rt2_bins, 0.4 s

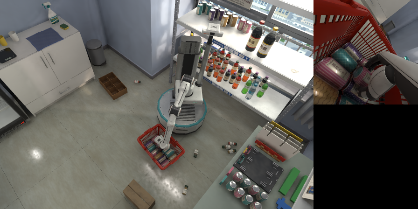R 471 -264 96, -19 20 -96, -74 -67 0, 62, tips 21 24 177, 34 107 178, 9 108 178, -14 57 94, -31 56 84. Base. Camera 1515 -265 2333, -59 -2 -81, -5 100 1

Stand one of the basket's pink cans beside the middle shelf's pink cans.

0 128 128 128 128 128 128 172 130 145 124 127 122 126 128 122 126 128 128 125 128 128 125 128 128 128
